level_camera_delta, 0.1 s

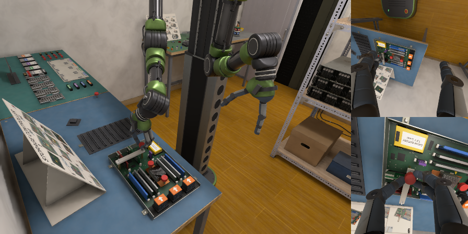R -100 612 679, 1 100 -1, 86 -1 -51, 14, tips 0 -16 144, 12 16 146, -12 14 146. L 254 398 611, -31 95 5, 66 25 -71, 126, tips 0 75 146, 12 -74 147, -12 -74 146. Base. Camera 702, 4 57 82, 100 -7 0

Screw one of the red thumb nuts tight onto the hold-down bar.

R502500501502575500486t500524488i500479491m500483493 L500500499t500500500i500500500m500500500 B500500500
